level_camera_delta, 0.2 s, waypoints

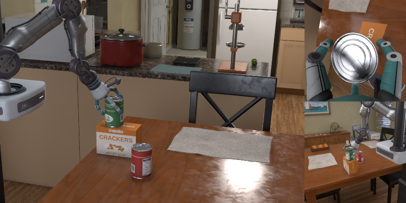R -144 542 1687, 54 78 31, -39 56 -73, 100, tips 0 -58 124, 49 28 124, -49 28 124. Camera 1538, 1 29 96, 100 -2 0

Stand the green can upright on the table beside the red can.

R501504501500500500506t500498499i503502499m497502499
